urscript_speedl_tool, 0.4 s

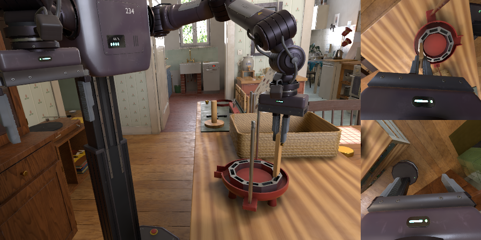R -220 110 358, 0 100 0, -65 0 -76, 110. L 259 252 569, 0 100 1, -77 0 64, 9. Base. Camera 447, -2 31 95, 100 6 0

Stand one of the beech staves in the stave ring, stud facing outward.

speedl(in_tool([0.000, 0.000, 0.000, 0.00, 0.00, 0.00]), a=5) # right
rq_move(0) # right
speedl(in_tool([0.001, -0.004, 0.020, 0.00, 0.00, 0.00]), a=5) # left
rq_move(255) # left
set_base([0.000, 0.000, 0.000])
